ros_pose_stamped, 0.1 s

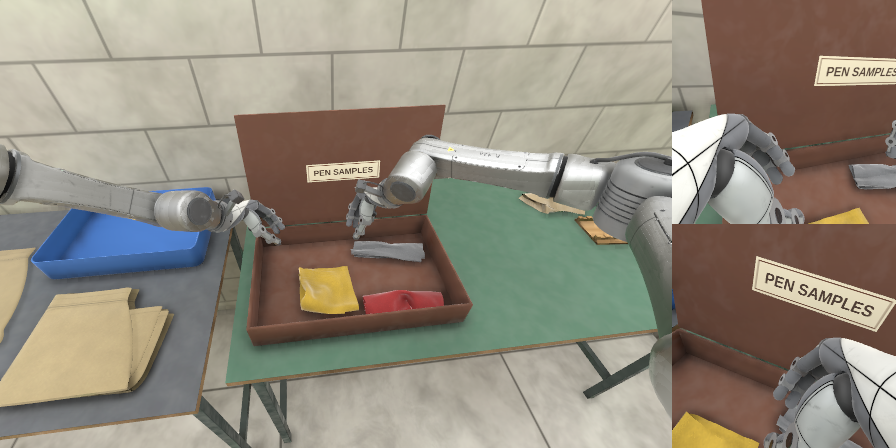R 665 -121 985, -13 34 -93, 99 0 -14, 35, tips 14 25 134, 25 76 135, 7 76 135, -11 44 71. L 666 74 987, -11 -63 -77, -99 0 14, 35, tips 14 -25 134, 26 -76 135, 7 -76 135, -11 -43 71. Base. Camera 136 -10 1511, 72 -9 -69, -12 -99 0
right_pose: {position: {x: 0.6655, y: -0.1212, z: 0.9847}, orientation: {x: -0.704, y: -0.685, z: -0.075, w: 0.172}}
right_gripper: {position: 0.0348}
right_thumb: {thumb_x: 0.0144, thumb_y: 0.0251, thumb_z: 0.1340}
right_index: {index_x: 0.0253, index_y: 0.0761, index_z: 0.1352}
right_middle: {middle_x: 0.0069, middle_y: 0.0763, middle_z: 0.1352}
right_ring: {ring_x: -0.0107, ring_y: 0.0436, ring_z: 0.0712}
left_pose: {position: {x: 0.6663, y: 0.0744, z: 0.9874}, orientation: {x: 0.681, y: -0.649, z: 0.188, w: 0.284}}
left_gripper: {position: 0.0347}
left_thumb: {thumb_x: 0.0144, thumb_y: -0.0254, thumb_z: 0.1342}
left_index: {index_x: 0.0256, index_y: -0.0760, index_z: 0.1350}
left_middle: {middle_x: 0.0068, middle_y: -0.0765, middle_z: 0.1351}
left_ring: {ring_x: -0.0107, ring_y: -0.0435, ring_z: 0.0711}
base: {forward: 0.0000, left: 0.0000, turn_left: 0.000}

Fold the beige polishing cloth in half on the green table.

right_pose: {position: {x: 0.6629, y: -0.1268, z: 0.9940}, orientation: {x: -0.704, y: -0.685, z: -0.075, w: 0.171}}
right_thumb: {thumb_x: 0.0139, thumb_y: 0.0253, thumb_z: 0.1340}
right_index: {index_x: 0.0253, index_y: 0.0762, index_z: 0.1352}
right_middle: {middle_x: 0.0069, middle_y: 0.0762, middle_z: 0.1351}
right_ring: {ring_x: -0.0106, ring_y: 0.0429, ring_z: 0.0712}
left_pose: {position: {x: 0.6631, y: 0.0788, z: 0.9958}, orientation: {x: 0.681, y: -0.646, z: 0.195, w: 0.286}}
left_gripper: {position: 0.0348}
left_thumb: {thumb_x: 0.0139, thumb_y: -0.0246, thumb_z: 0.1343}
left_index: {index_x: 0.0256, index_y: -0.0759, index_z: 0.1350}
left_middle: {middle_x: 0.0069, middle_y: -0.0764, middle_z: 0.1351}
left_ring: {ring_x: -0.0107, ring_y: -0.0435, ring_z: 0.0712}
base: {forward: 0.0000, left: -0.0001, turn_left: 0.000}
